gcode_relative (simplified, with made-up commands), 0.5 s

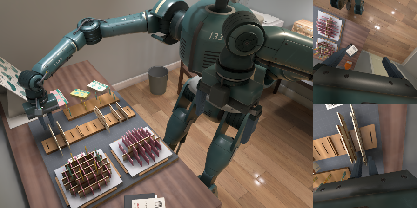R 597 -320 80, -1 0 -100, 99 -16 -1, 18. L 395 284 382, 0 0 -100, 0 100 0, 110. Base. Camera 778 477 771, -53 -56 -64, -73 69 0

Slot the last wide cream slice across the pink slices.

T1 G91 G1 X0.0 Y0.0 Z0.0 A0.0 B0.0 C0.0 S0.1
